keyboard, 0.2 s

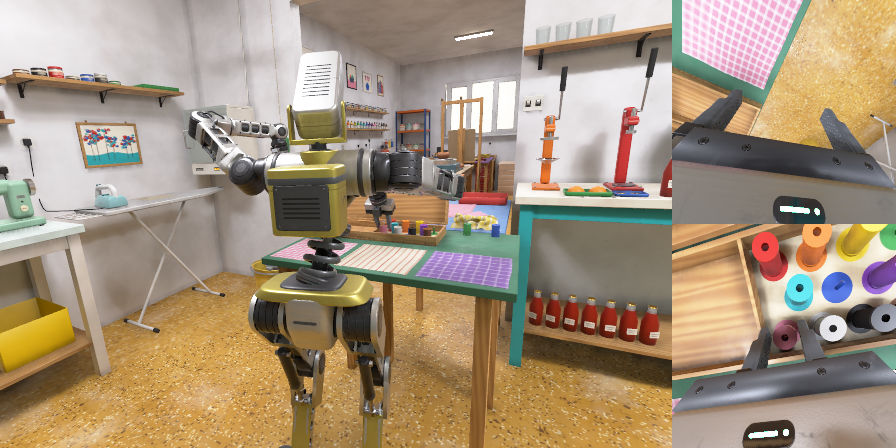R 179 342 1368, 20 91 37, 88 0 -47, 38. L -222 157 1369, 0 100 0, -97 0 25, 110. Base. Camera 399, -1 23 97, 100 5 0

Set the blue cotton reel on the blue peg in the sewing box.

R> d8 r24 s1
